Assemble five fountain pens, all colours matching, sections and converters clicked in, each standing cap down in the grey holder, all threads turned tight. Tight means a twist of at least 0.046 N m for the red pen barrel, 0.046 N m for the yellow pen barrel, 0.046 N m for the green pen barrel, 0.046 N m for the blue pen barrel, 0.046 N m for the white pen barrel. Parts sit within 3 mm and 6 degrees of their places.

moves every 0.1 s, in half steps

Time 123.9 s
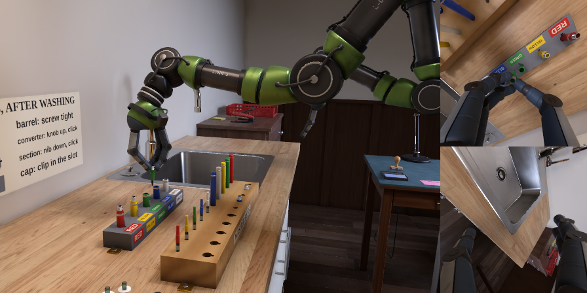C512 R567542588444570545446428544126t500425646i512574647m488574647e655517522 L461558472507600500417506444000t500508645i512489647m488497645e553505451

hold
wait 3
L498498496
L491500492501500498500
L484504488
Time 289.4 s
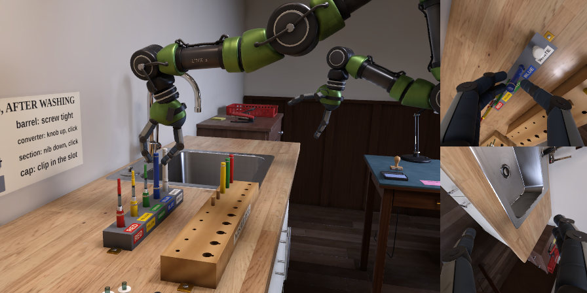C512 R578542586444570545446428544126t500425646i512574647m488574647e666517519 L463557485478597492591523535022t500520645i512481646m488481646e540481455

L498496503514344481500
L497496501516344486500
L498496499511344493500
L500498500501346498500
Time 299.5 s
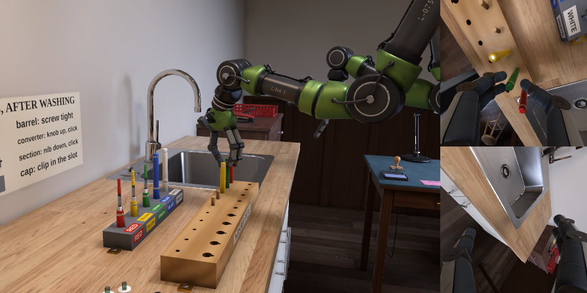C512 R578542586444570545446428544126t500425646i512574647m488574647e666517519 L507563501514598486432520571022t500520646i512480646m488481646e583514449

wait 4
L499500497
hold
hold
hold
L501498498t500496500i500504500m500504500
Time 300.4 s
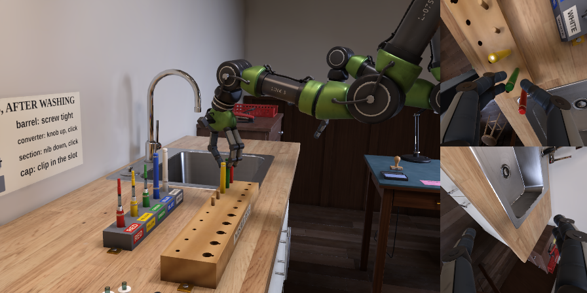C512 R578542586444570545446428544126t500425646i512574647m488574647e666517519 L507563501514598486432520571022t500520646i512480646m488481646e583514449

Lt500495500i500505500m500505500
L499498497t500495500
Lt500495500i500505500m500505500
Lt500495500i500505500m500505500
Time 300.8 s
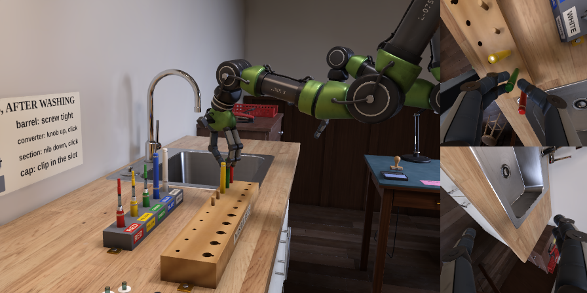C512 R578542586444570545446428544126t500425646i512574647m488574647e666517519 L507563500514598486432520571011t500514646i512486647m488486647e583514449

L503498499t500495500i500505500m500505500
L503490499t500495500i500505500m500505500
L503480499t500499500i500505500m500501500
L501466498i500505500
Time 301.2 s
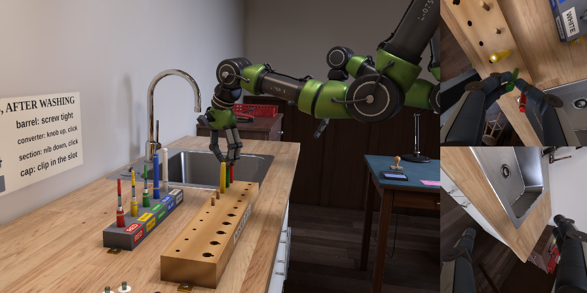C512 R578542586444570545446428544126t500425646i512574647m488574647e666517519 L507561501514598486432520571005t500512646i512490647m488488647e583514449

L496452495t500500499i500506499m500499499
L481446488500496500500t500495498i500502499m500504499
L463442477501494503500t500491497i500502498m500506498
L434442462501488503500t500492498i500501499
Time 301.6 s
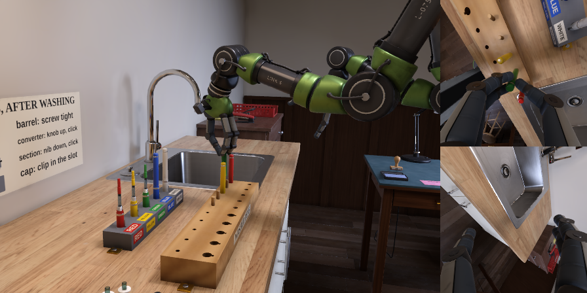C512 R578542586444570545446428544126t500425646i512574647m488574647e666517519 L503553499513598486431519569003t500510646i512491647m488489647e581513450

L412440448502482504500t500494498i500503499
L393442438502478504500i500504498
L384446433504474505500
L381448431504472505500
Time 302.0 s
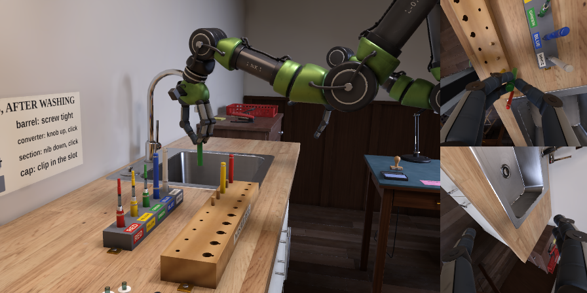C512 R578542586444570545446428544126t500425646i512574647m488574647e666517519 L486544489513599490422517560003t500510646i512491646m488489647e570508450

L382452429504472505500
L383456430504474505500
L387462432503478507500
L400472440501482506500
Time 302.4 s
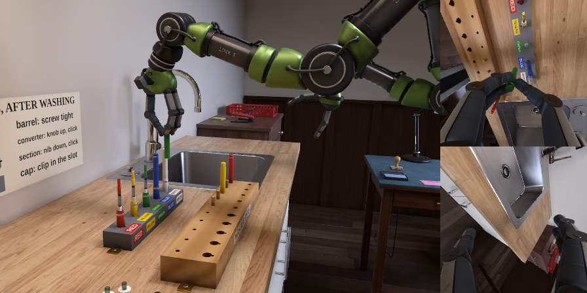C512 R578542586444570545446428544126t500425646i512574647m488574647e666517519 L467537478512599494414514549003t500510646i512491646m488489647e557500448

L417480451502486504500t500494498m500506498
L443492467i500504499
L464498478501494503500
L483500489t500494497
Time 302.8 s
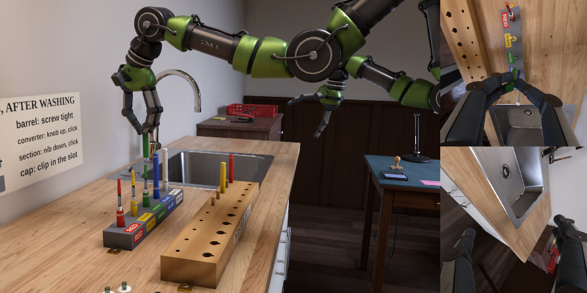C512 R578542585444570545446428544126t500425646i512574647m488574647e666517519 L457536472512599495411513544002t500510646i512491647m488489647e549494446

Li500505498m500506498
hold
hold
hold
hold
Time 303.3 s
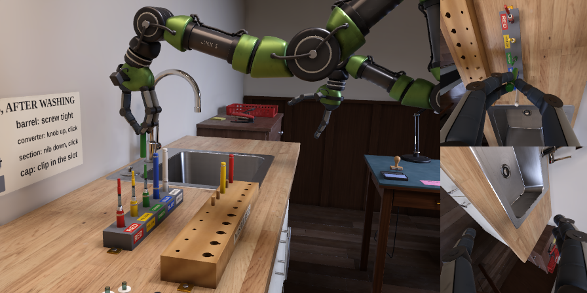C512 R578542586444570545446428544126t500425646i512574647m488574647e666517519 L456536472511599495411512544002t500510645i512491646m488489647e548493446

hold
L504500493
L506502490
L509506485499500497500
L509512485
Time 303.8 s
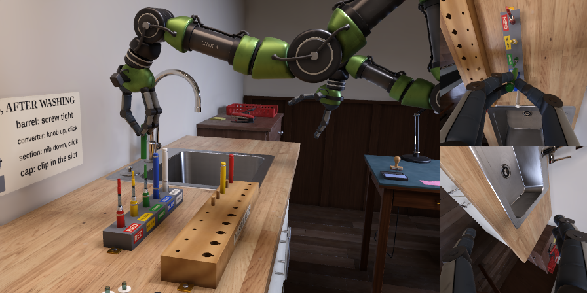C512 R578542586444570545446428544126t500425646i512574647m488574647e666517519 L457537471511599495411513544002t500510645i512491646m488489647e549494445

L507514488
L505516492
L503518495
L504522498
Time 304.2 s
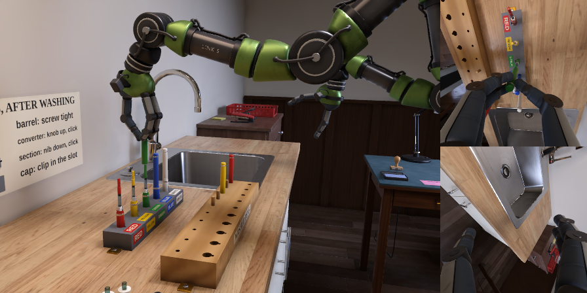C512 R578542586444570545446428544126t500425646i512574647m488574647e666517519 L457540469512599494411513544002t500510645i512491646m488489647e549495445

L503528499
L503534499
L503542499
L503548499
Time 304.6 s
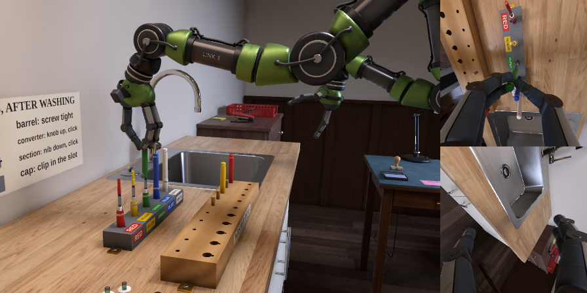C512 R578542586444570545446428544126t500425646i512574647m488574647e666517519 L457546469512599494411513544002t500510645i512491646m488489647e550495444

L503548499
L503544499500502500500
L502534501500510500500
L502524501499522502500
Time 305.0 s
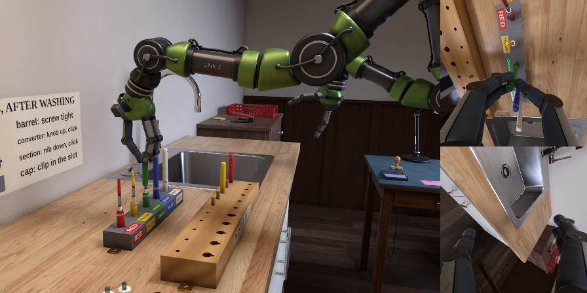C512 R578542586444570545446428544126t500425646i512574647m488574647e666517519 L457553470512599494412514546002t500510645i512491646m488489647e550496444

L503516502499542502500
L506510501500562500500
L506506501500578500500
L505502503502586501500
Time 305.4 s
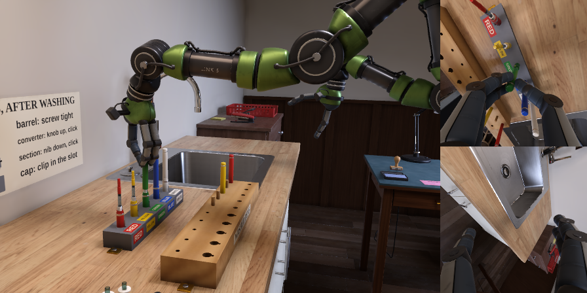C512 R578542586444570545446428544126t500425646i512574647m488574647e666517519 L458555470510599490433514573002t500510645i512491646m488489647e549495444

L505504503502586501500
L505504503502582501500
L504506500500572500500
L504508500500560500500
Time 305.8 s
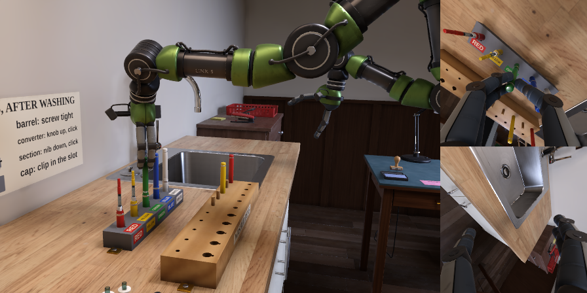C512 R578542586444570545446428544126t500425646i512574647m488574647e666517519 L458556470504599487471513595002t500510645i512491646m488490647e546492443

L503504499500538500500
Lm500507497
L503502499501506498500
L503502499
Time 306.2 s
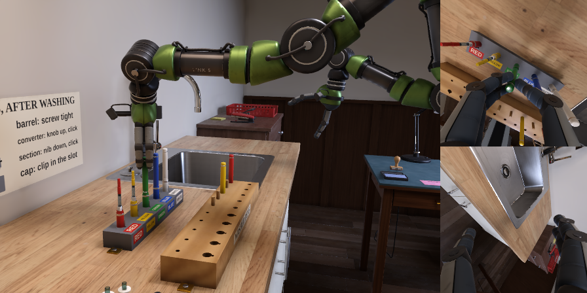C512 R578542586444570545446428544126t500425646i512574647m488574647e666517519 L458556470502599487484513598002t500509645i512492646m488490646e544490443

Lm500506498
hold
L504502498500514500500t500491497i500507497m500508497
L507502497499542502500t500489495i500509496m500510496
L509502496499580502500
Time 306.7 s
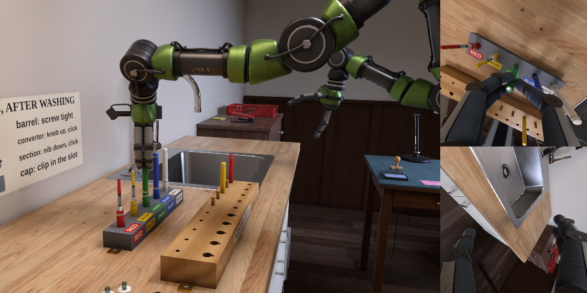C512 R578542586444570545446428544126t500425646i512574647m488574647e666517519 L458556470501599487491513599001t500509645i512492646m488490646e543489443

L509502496499616502500
L509502496496640502500t500490496
L511502497492652505500
L512502496486656510500
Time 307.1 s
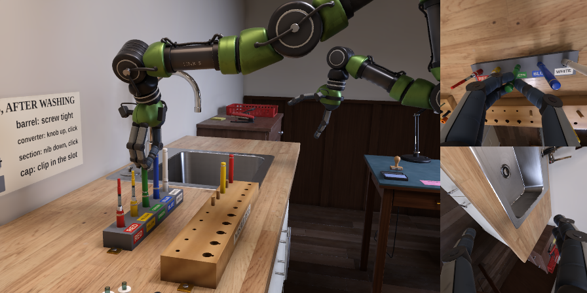C512 R578542586444570545446428544126t500425646i512574647m488574647e666517519 L459556470490599488557516581000t500508645i512492646m488490646e537481445

L513502494486656515500
L511502493489656517500
L508502491494656513500
L505502489497656508500t500489495i500508497
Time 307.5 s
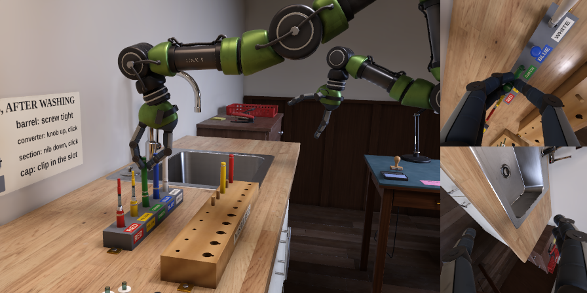C512 R578542586444570545446428544126t500425646i512574647m488574647e666517519 L459556469474597499596526508000t500508645i512493646m488490646e540484447

L503502488498656503500
L500502488497658501500
L498500492497658501500
L495500492497658501500
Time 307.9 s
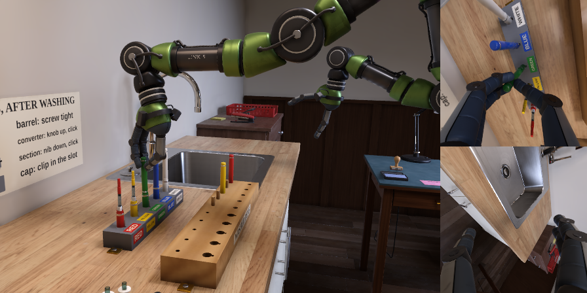C512 R578542585444570545446428544126t500425646i512574647m488574647e666517519 L459556468481596521567528431000t500507644i512492646m488489647e541484448

L494500494497658501500
L495500497496658502500
L494500499498658503500
L496500500499656502500
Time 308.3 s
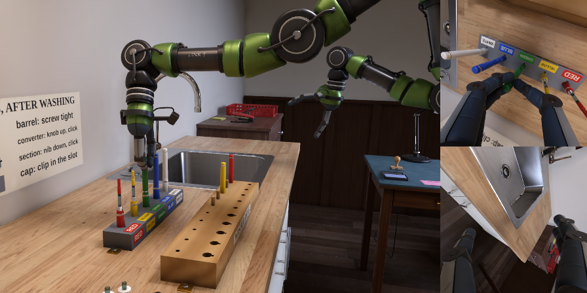C512 R578542586444570545446428544126t500425646i512574647m488574647e666517519 L458556468504596528489528405000t500507644i512493646m488489647e541485448

L496500502499656502500
L495500504499656502500
L496500507501656503500
L499500506501646503500
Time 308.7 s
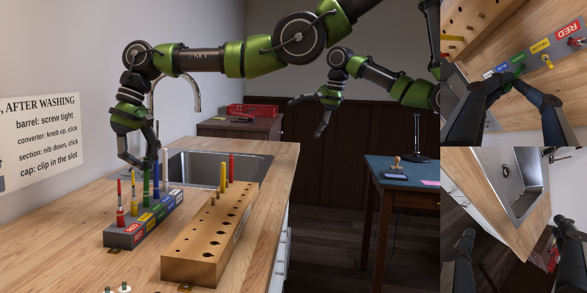C512 R578542586444570545446428544126t500425646i512574647m488574647e666517519 L458556469524596515419528448000t500507644i512493646m488489647e542486448

L500500504501628503500
L501500503501594503500
L502500501499554502500
L503500499499524502500
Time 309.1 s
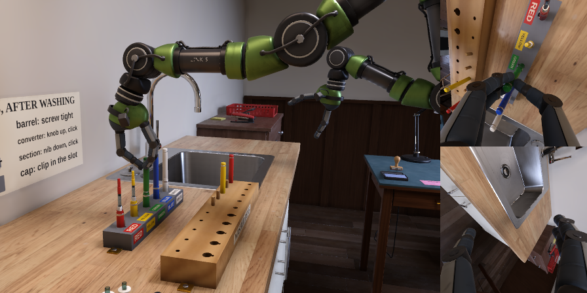C512 R578542586444570545446428544126t500425646i512574647m488574647e666517519 L457557469527596499404527503000t500507644i512493646m488489647e542487448

hold
hold
hold
L503498499500498500500m500510496
L503498499500496500500t500496497i500503498m500506497
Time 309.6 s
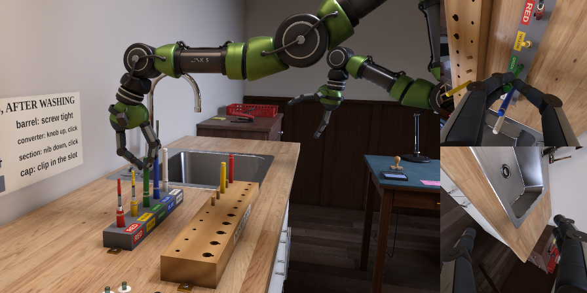C512 R578542586444570545446428544126t500425646i512574647m488574647e666517519 L457557469527596498404527506000t500507644i512493646m488489647e543487448

L504498498500492500500t500505500i500494500m500498499
L502498497500484500500t500512502i500489501m500492500
L503496495500462500500t500513502i500488501m500492500
L503496495500434500500i500489501m500492500
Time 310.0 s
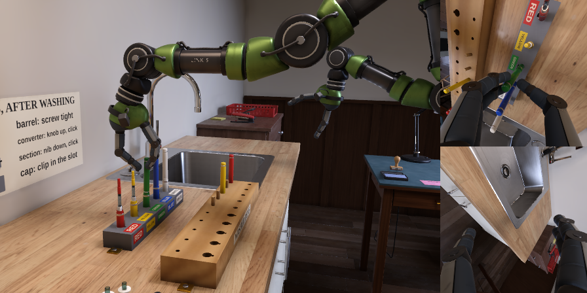C512 R578542586444570545446428544126t500425646i512574647m488574647e666517519 L457557469527596500404527498015t500516645i512485646m488484647e543487448

L504496493500398500500t500504500i500492500m500494500
L507496493500370500500i500494500
L507496493500354500500i500498500m500499500
L507498493500346500500i500502500m500502500
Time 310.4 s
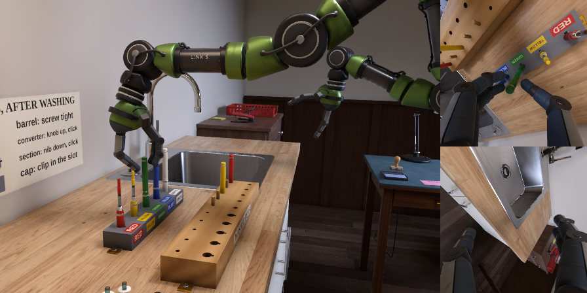C512 R578542586444570545446428544126t500425646i512574647m488574647e666517519 L458556468522596517424528441026t500520645i512477646m488478647e542487448

L509498494499344502500
L510498495499342502500i500503500
L511496497497344501500
L510496499498344499500
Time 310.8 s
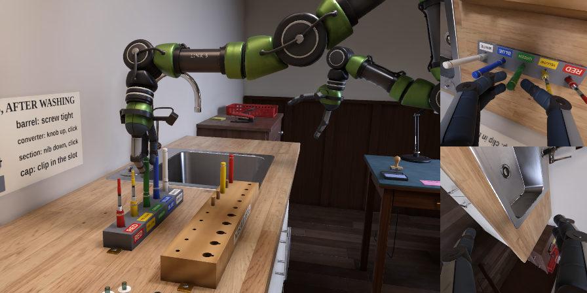C512 R578542586444570545446428544126t500425646i512574647m488574647e666517519 L459556468500596527498527404023t500520645i512480646m488480646e542486448

L509496501498344499500
L511498502500344500500
L510498504500344500500
L508498505501344498500
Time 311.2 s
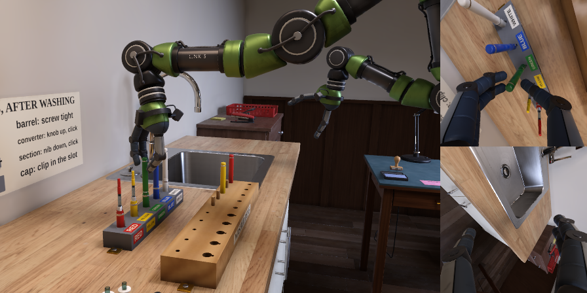C512 R578542586444570545446428544126t500425646i512574647m488574647e666517519 L459556469479596518572528437023t500520645i512481646m488481646e541485448

L506498506500344496500
L504498505501344494500
L501496506502344489500
L500498504506342483500
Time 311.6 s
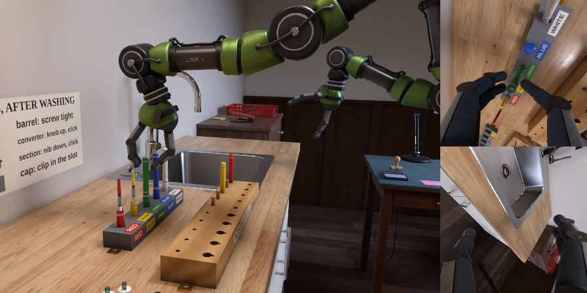C512 R578542586444570545446428544126t500425646i512574647m488574647e666517519 L459556469475597496595525515023t500520645i512481646m488481646e539483448

L498496503512342481500
L499496502515342483500
L498496499512344489500
L500498500505344496500
